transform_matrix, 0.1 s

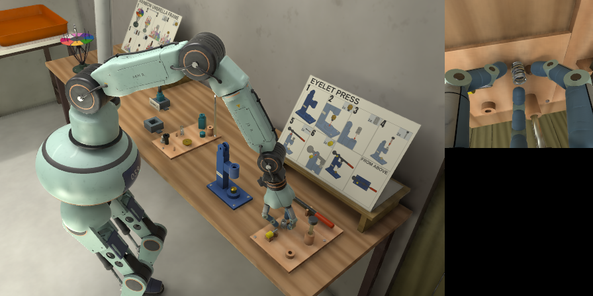R 589 -69 758, 24 -3 -97, 95 23 23, 36, tips 0 -26 146, 23 13 147, -22 13 147. Camera 536 -975 1689, -13 80 -59, 98 17 1
matrix: -0.221 0.945 0.240 0.589 0.972 0.235 -0.030 -0.069 -0.085 0.227 -0.970 0.758; gripper: 0.036; thumb: 0.000 -0.026 0.146; index: 0.023 0.013 0.147; middle: -0.022 0.013 0.147

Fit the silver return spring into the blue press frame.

matrix: -0.221 0.945 0.242 0.590 0.972 0.235 -0.030 -0.070 -0.086 0.229 -0.970 0.754; thumb: 0.000 -0.026 0.147; middle: -0.023 0.013 0.147
